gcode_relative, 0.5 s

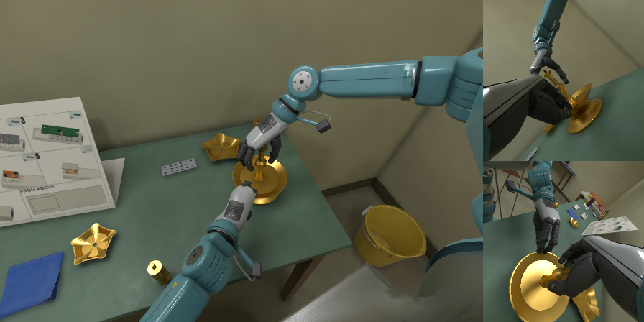R 466 -263 117, 0 0 -100, 11 99 0, 43, tips 17 15 124, 21 73 125, 4 73 125. L 412 -206 65, 46 -49 -74, -50 54 -67, 0, tips 14 -41 124, 21 -51 125, 4 -53 127. Base. Head -28 49. Camera 140 -37 572, 58 -31 -75, -46 -89 0

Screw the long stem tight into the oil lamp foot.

T1 G91 G1 X0.0 Y0.0 Z0.0 A0.0 B0.0 C0.0 S39.5
T1 M100 (thumb) 1.7 13.0 0.5
